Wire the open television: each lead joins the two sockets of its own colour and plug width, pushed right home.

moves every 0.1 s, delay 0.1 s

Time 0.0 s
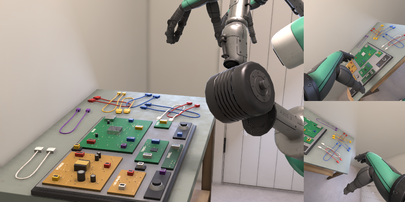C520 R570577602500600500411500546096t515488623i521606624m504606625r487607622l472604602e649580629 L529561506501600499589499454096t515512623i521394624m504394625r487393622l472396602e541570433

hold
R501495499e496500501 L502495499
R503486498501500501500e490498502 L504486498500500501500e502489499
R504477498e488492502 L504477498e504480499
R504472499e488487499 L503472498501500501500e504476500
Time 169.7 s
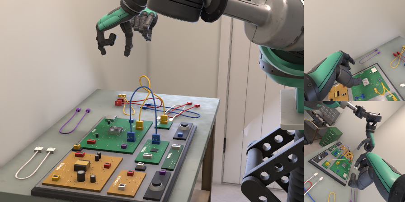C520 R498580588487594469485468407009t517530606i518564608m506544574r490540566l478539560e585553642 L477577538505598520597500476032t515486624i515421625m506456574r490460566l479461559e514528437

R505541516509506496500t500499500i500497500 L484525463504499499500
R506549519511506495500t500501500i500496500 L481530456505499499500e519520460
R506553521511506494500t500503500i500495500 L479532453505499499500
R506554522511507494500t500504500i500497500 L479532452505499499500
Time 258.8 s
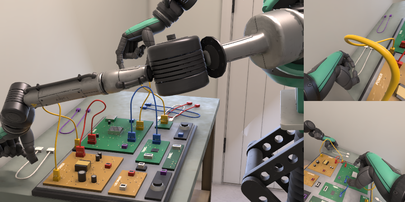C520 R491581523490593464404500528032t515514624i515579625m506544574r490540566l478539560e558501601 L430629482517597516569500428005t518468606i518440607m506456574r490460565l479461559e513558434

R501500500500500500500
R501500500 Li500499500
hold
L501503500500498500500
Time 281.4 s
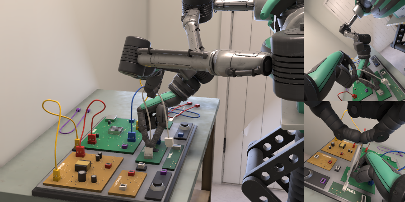C520 R500622498489592462403499525000t516537625i518548624m506545562r490543556l478542551e536549589 L504589495499587549472547416000t517460607i519448609m507455563r490457556l478458551e555547396

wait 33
R501516500
R500515497
R500516496
R500518496
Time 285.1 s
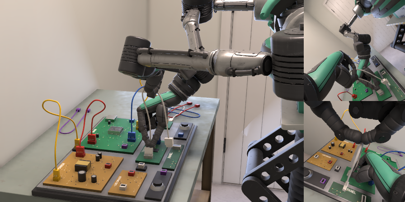C520 R500622497489592463403499525000t516537625i518548624m506545562r490543556l478542551e536549588 L505589495499587549472547416000t517460607i519448609m507455563r490457556l478458551e555547396

R500518496
hold
hold
hold
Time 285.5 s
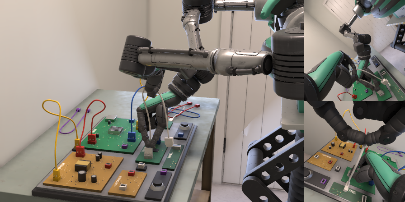C520 R500622497489592463403499525000t516537625i517548624m506545562r490543556l478542551e536549588 L505589495499587549472546416000t517460607i519448609m507455563r490457556l478458551e555547396

hold
R500515497
R500513496
R500514496
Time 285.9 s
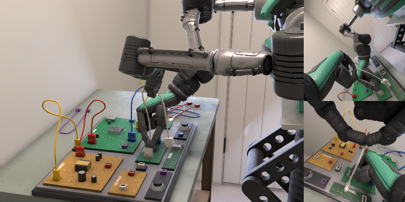C520 R500622497490593463403499525000t516537625i517548624m506545562r490543556l478542551e536549587 L505589495499587549472546416000t517460607i519448609m507455563r490457556l478458551e555547396

R500517496
hold
R500518497
hold
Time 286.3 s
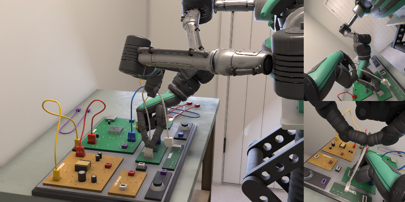C520 R500622497489592463403499525000t516537625i517548624m506545562r490543556l478542551e536549587 L505589495499587549472546416000t517460607i519448609m507455563r490457556l478458551e555547396

hold
R500517496
R499517495
hold
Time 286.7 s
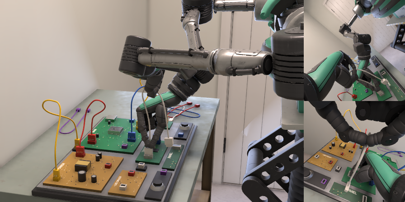C520 R500622496489592463403499525000t516537625i517548624m506545562r490543556l478542551e536550587 L505589495499587549472546416000t517460607i519448609m507455563r490457556l478458551e555547396

R500517496
hold
hold
hold
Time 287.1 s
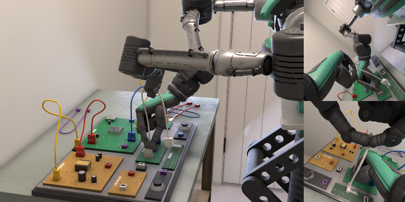C520 R500622495489592463403499525000t516537625i517548624m506545562r490543556l478542551e535550586 L505589495499587549472546416000t517460607i519448609m507455563r490457556l478458551e555547396

hold
hold
hold
hold
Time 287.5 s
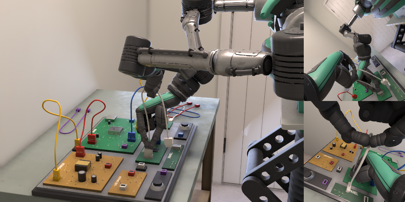C520 R500622495489592463403499525000t516537625i517548624m506545562r490543556l478542551e535550586 L505589495499587549472547416000t517460607i519448609m507455563r490457556l478458551e555547396

R500514499i506472483
R500510499t502526488i503481489m500499502r500500501l500500501
R500505500t500503497i500505499m500499507r500499502l500500503e500499499
R500501502t499482500i498527502m500500508r500498505l501497506e500496501
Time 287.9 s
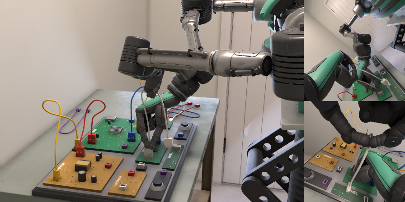C520 R500622495490593464403500525000t516537624i518549624m506544565r490543557l478542552e535549586 L504589495499587549472547416000t517460607i519448609m507455563r490457556l478458551e555547396

R501496505t499476500i497532501m500501507r500498508l501498504
R502491507t499473501i497534501m500500506l500499503
R504489500t500488500i499515499m500499504l500500502
R506491491t500497500i500502500r500500502
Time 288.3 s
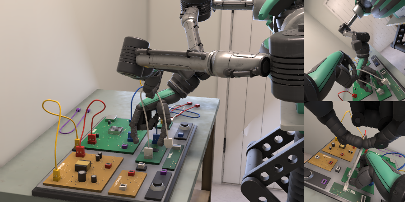C520 R500619497490593464403500525036t515512624i515583625m506544574r490541565l478540557e536547588 L504589495499587549472547416000t517460607i519448609m507455563r490457556l478458551e555547396

R509493485t500502500l500500502
R511494485500499500500
R516494496l501500501e500495498
R521495511500499500500i500499500e502493510
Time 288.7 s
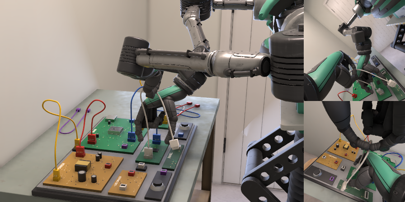C520 R505616492491593464403500524032t515514624i515580625m506544574r490540566l478540559e535546585 L504589494500587549472547416000t517460607i519448609m507455563r490457556l478458551e555547396

R522496525e505493523
R521498531l500499501e507494529
R516498527e508495525
R511499518500499499500e506497517
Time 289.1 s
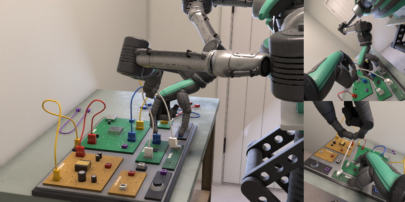C520 R514615503491593463403500524032t515514624i515579625m506544574r490540566l479539560e538544595 L504589495500587549472547416000t517460607i519448609m507455563r490457556l478458551e555547396

R505499508
R502501502
hold
hold
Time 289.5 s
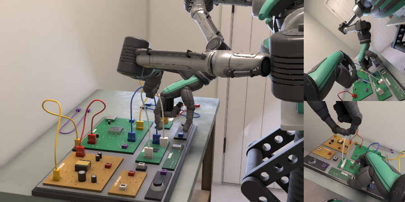C520 R515615505492593463403500523032t515514624i515579625m506544574r490540566l479539560e538543597 L504589495499587549472547416000t517460607i519448609m507455563r490457556l478458551e555547396

hold
hold
hold
hold
